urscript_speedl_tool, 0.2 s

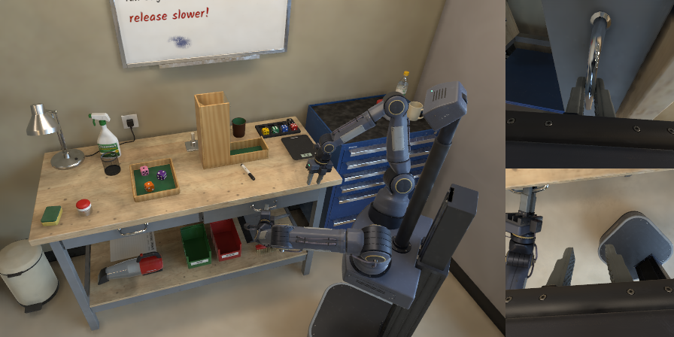R 318 1167 1337, -15 99 -1, 95 15 29, 41. L 108 1384 1372, 10 13 99, -2 -99 13, 11. Base. Camera 1435, 2 63 77, 100 -3 0

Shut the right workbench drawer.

speedl(in_tool([0.002, 0.001, 0.000, 0.00, 0.00, 0.00]), a=5) # right
rq_move(161) # right
speedl(in_tool([0.026, 0.009, 0.065, -0.02, -0.02, -0.02]), a=5) # left
rq_move(255) # left
set_base([0.000, 0.000, 0.00])
